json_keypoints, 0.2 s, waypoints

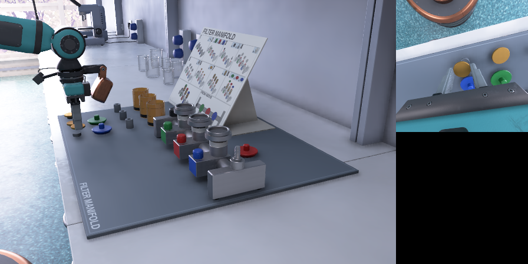R 463 44 49, 0 0 -100, -2 100 0, 39. Base. Camera 410 -1029 391, 34 87 -35, 93 -37 -2
{"arm": {"points": [463.0, 43.6, 168.9, 463.2, 14.5, 48.9, 461.9, 73.3, 49.0]}, "base": [0.0, 0.0, 0.000]}

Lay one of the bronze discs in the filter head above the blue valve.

{"arm": {"points": [494.6, -2.4, 194.9, 495.0, -29.8, 74.9, 493.8, 25.2, 75.0]}}
